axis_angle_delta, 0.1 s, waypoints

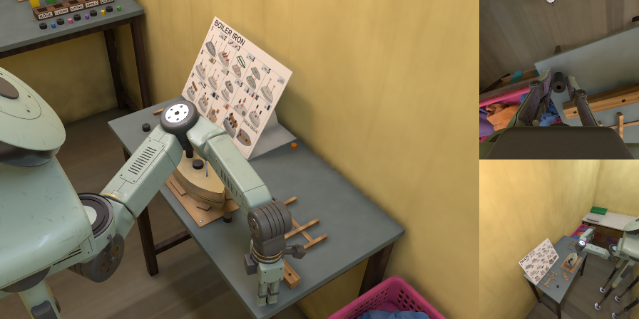R 534 -216 32, 0 1 -100, 33 94 1, 28. Base. Camera 122 -726 1023, 41 62 -67, 83 -55 0

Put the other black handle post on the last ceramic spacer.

position: 0.0 0.0 0.0; rotation: -0.69 -0.11 0.72 0.6; gripper: 1.8
base: 0.0 -0.1 0.0
